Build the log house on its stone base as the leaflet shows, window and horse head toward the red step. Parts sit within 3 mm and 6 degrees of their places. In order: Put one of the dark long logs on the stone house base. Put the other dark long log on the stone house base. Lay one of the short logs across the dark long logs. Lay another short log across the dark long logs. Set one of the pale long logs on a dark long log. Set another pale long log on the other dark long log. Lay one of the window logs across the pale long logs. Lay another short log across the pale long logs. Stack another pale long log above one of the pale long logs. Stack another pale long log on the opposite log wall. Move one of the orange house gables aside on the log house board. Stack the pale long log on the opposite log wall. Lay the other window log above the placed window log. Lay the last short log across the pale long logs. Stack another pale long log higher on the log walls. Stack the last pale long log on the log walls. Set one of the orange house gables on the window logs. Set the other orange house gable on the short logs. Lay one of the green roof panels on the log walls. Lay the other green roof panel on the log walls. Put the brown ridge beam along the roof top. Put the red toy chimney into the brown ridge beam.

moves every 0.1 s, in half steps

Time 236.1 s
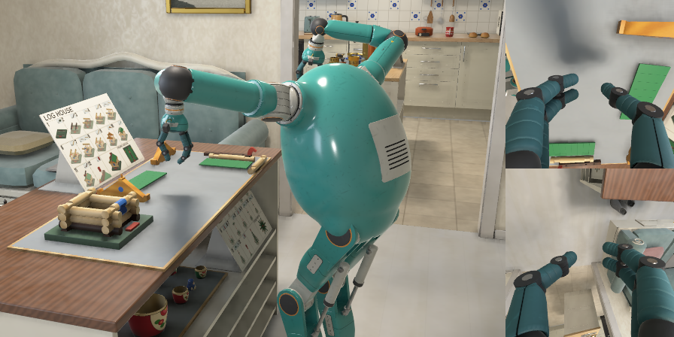C518 R556595845487595528403482516034t500474645i512525647m488525647e637554821 L437633701495600501404495529029t500524645i512477647m488477647e450561626

L570510580
L573512579502500501500
L573512579
L571512579502500501500
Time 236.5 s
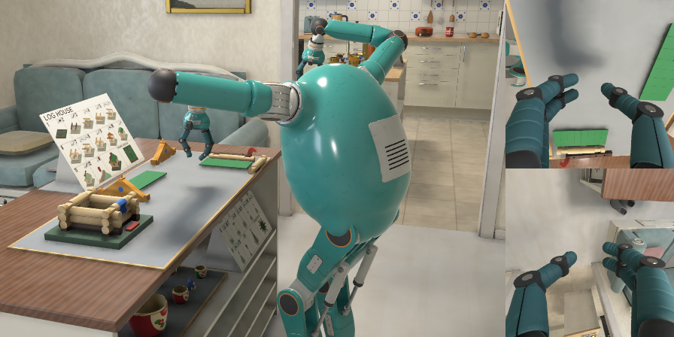C518 R556595845488595528403482516034t500474645i512525647m488525647e637554821 L452636719493600502404493529029t500524645i512477647m488477647e439565644

L570514580e467518615
L572514581501500503500
L572514581
L570514580
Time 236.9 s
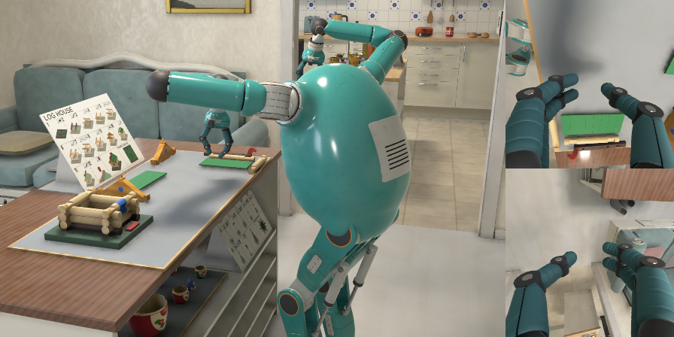C518 R556596845488595528403482517034t500474645i512525647m488525647e636554821 L468639737492600502405492529029t500524645i512477647m488477647e433570670

L572514581502500501500
L573516579e517516621
L571518579501500503500e528512618
L570518580e537516616
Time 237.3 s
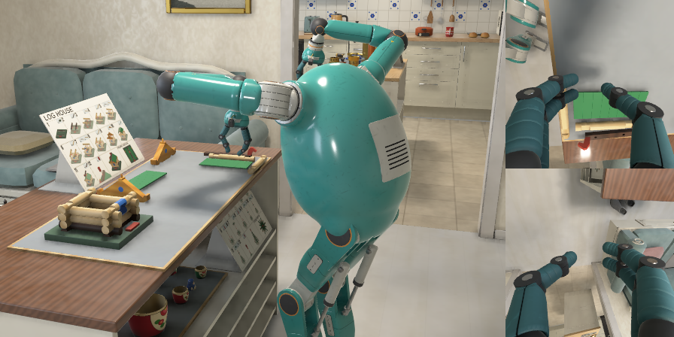C518 R556595845487595528403482516034t500474645i512525647m488525647e637554821 L483642754490599502405490529029t500524645i512477647m488477647e436573697

L572518581e544518608
L571520579502502501500
L571520579
L565522573504500502500
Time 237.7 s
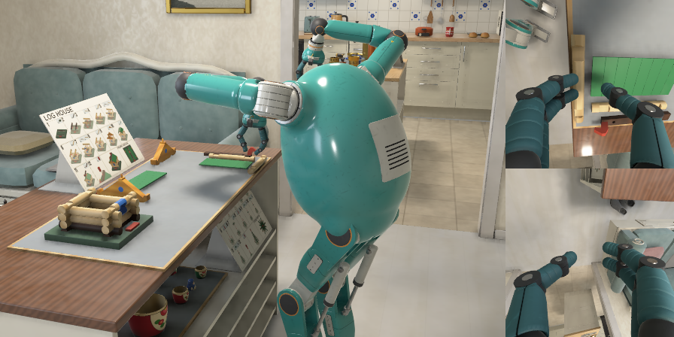C518 R556595845488595528403482517034t500474645i512525647m488525647e636554821 L498647772489599503405489529029t500524645i512477647m488477647e447578719

L556522563
L542522547502500501500
L529520532
L515514519
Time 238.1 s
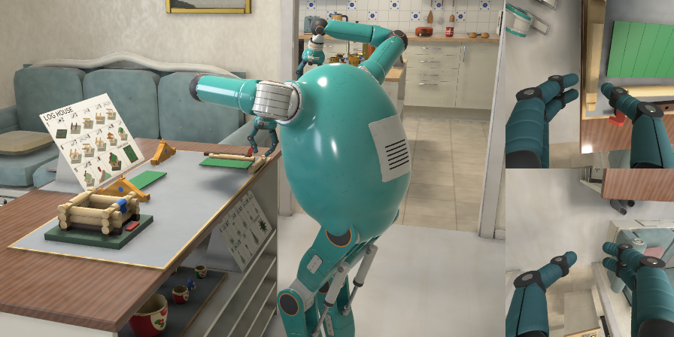C518 R556596845487595528403482516034t500474645i512525647m488525647e637554821 L507651781488599503405488529029t500524645i512477647m488477647e457581731

L505508507
L502502501
hold
hold
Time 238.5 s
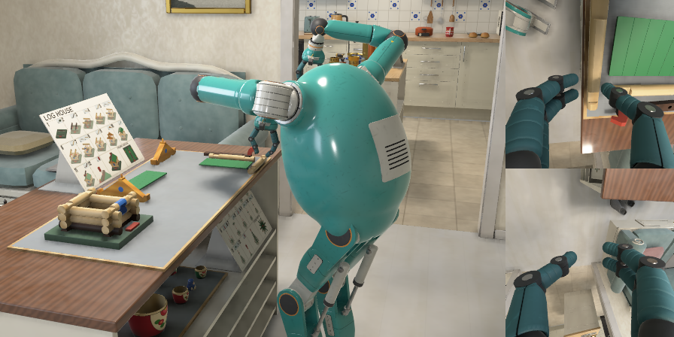C518 R556596845487595528403482516034t500474645i512525647m488525647e637554821 L507652781488599504405488529029t500524645i512477647m488477647e458582731

L493512505499500502500t500498500i500502500m500502500
L487522509t500495499i500505499m500505499
L490524506t500498500i500502500m500502500
L494518504
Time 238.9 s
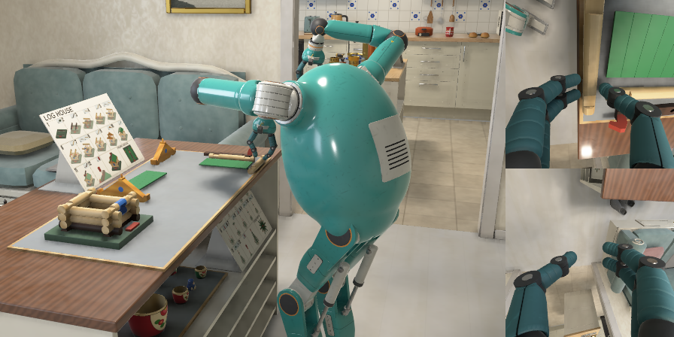C518 R556596845487595528403482516034t500474645i512525647m488525647e637554821 L505656783488599503405487529023t500521645i512480646m488480646e458584732

L497510501
Lm500499500
Lt500501500
hold
L500502500
L498506499498498499500
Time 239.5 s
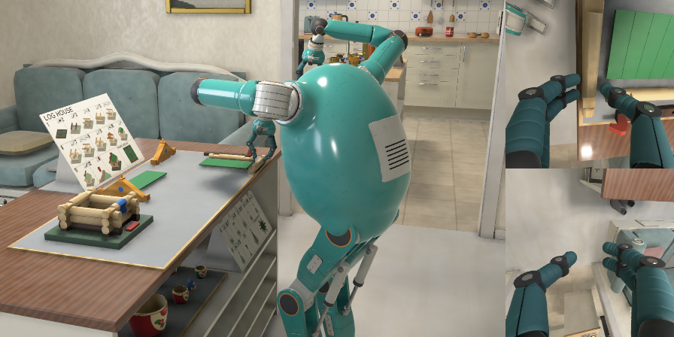C518 R556596845487595528403482516034t500474645i512525647m488525647e637554821 L505657783487599503405487529025t500522645i512480647m488479647e458585731

L498512499
L497514501
L497512501
L500510500
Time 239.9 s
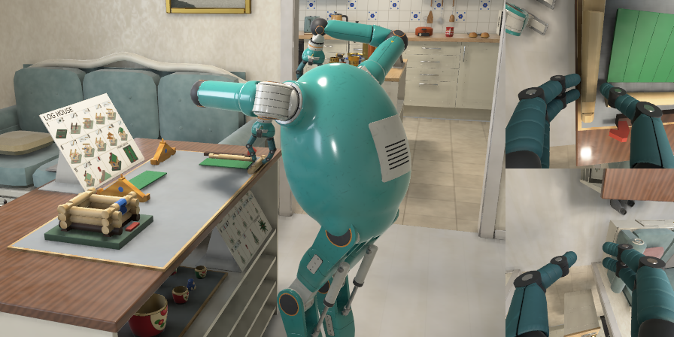C518 R556596845487595528403482516034t500474645i512525647m488525647e637554821 L504659783488599502405488528026t500522645i512480647m488479647e458587731

L500508500
hold
hold
hold
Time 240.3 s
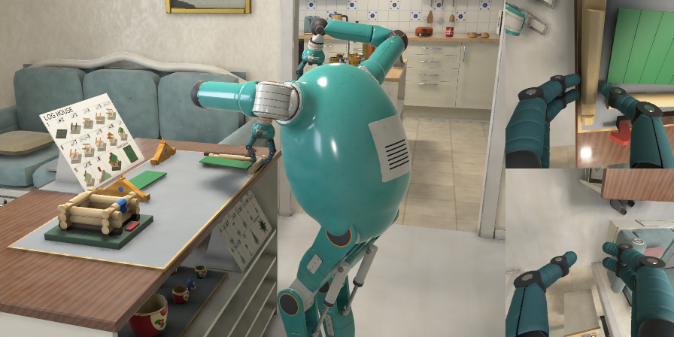C518 R556596845487595528403482516034t500474645i512525647m488525647e637554821 L504660783488599502405488528025t500522645i512480647m488479647e458587731

hold
Lt500499500i500502500m500502500
Lt500496500i500505500m500505500
hold
Lt500496500i500505500m500505500
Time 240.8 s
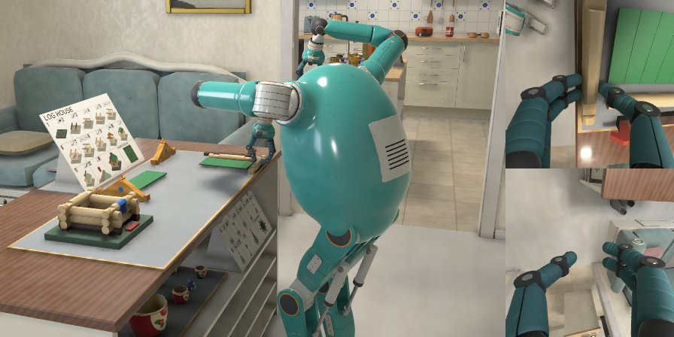C518 R556596845487595528403482516034t500474645i512525647m488525647e637554821 L504660783488599502405488528020t500519645i512483647m488482647e458587731

Lt500501500i500501500m500505500
Lt500497499i500503499m500502499
Lt500493498i500505498m500504498
Lt500488496i500508497m500506497
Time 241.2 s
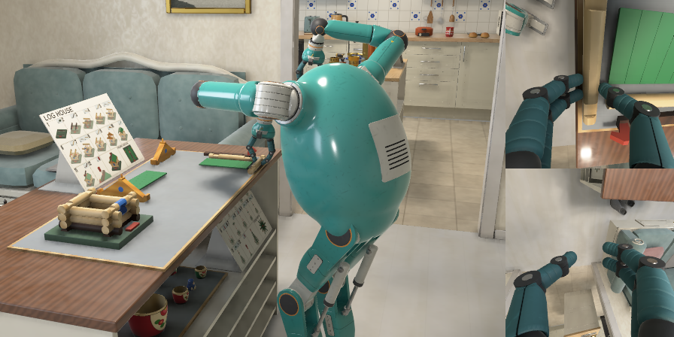C518 R556596845487595528403482516034t500474645i512525647m488525647e637554821 L504660783488599502405488528018t500519645i512484647m488484647e458587731

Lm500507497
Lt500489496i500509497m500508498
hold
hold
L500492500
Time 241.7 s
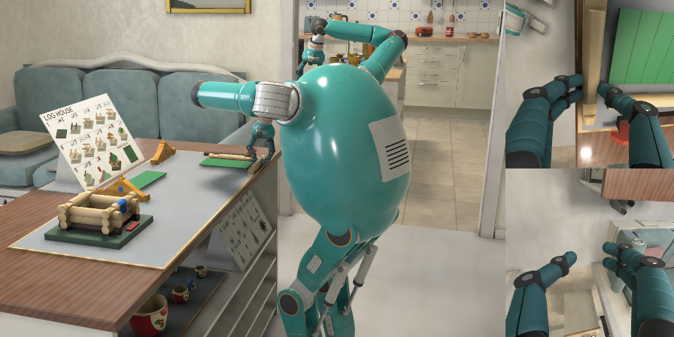C518 R556596845487595528403482516034t500474645i512525647m488525647e637554821 L504660783488599502405488528016t500518645i512484647m488484647e458587731

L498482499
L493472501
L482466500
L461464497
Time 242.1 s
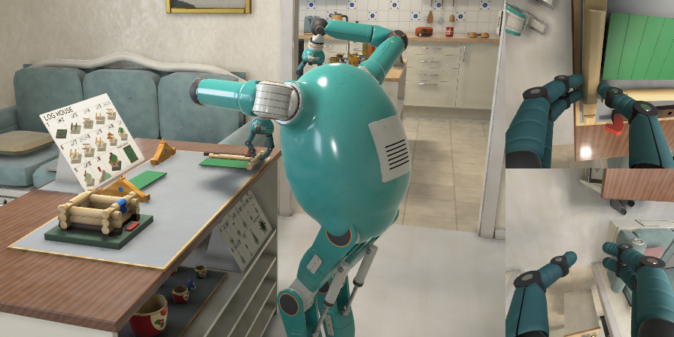C518 R556596845487595528403482516034t500474645i512525647m488525647e637554821 L503655783488599503405488528016t500518645i512484647m488484647e457584730

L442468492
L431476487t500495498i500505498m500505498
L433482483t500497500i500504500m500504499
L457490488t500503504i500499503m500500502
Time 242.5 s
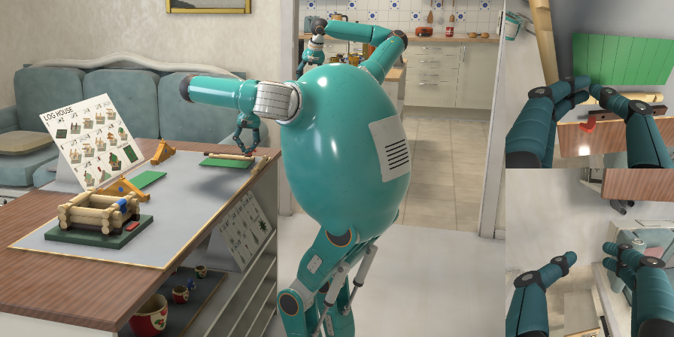C518 R556596845487595528403482516034t500474645i512525647m488525647e637554821 L489649780488599503405488528000t500507641i512494643m488493644e449580722

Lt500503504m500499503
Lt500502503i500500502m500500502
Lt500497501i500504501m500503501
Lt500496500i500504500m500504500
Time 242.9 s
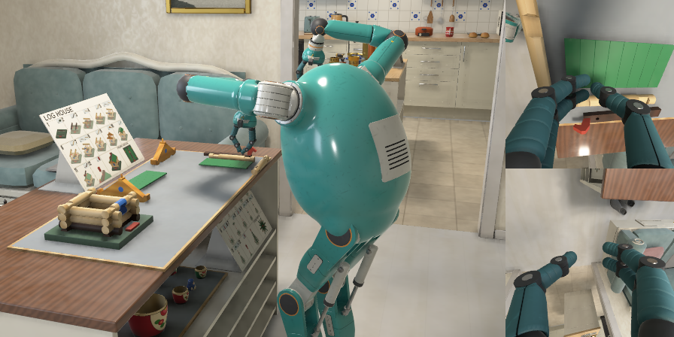C518 R556596845487595528403482516034t500474645i512525647m488525647e637554821 L487649780488599502405488528000t500509645i512493647m488493647e448580721

Lt500499500i500501500m500501500
Lt500497499i500503499m500503499
L509500495499500497500t500502499i500498499m500498499
L520502492499500493500t500510500i500489500m500489500
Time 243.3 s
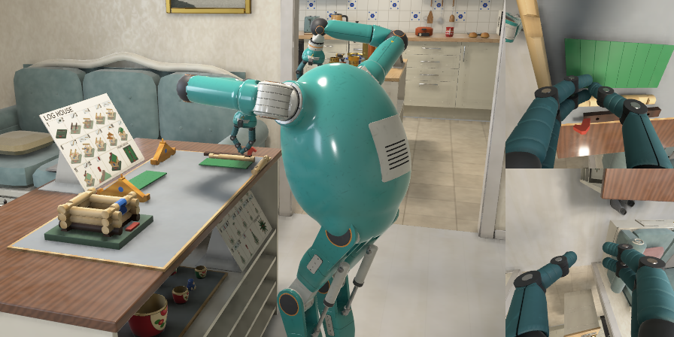C518 R556596845487595528403482516034t500474645i512525647m488525647e637554821 L488649779489599502405488528000t500507645i512495646m488495646e448580721

L531504486498500490500t500517500i500482500m500482500
L536504484496498489500t500516501i500483501m500483501
L539502483497498488500
L542504482497498488500
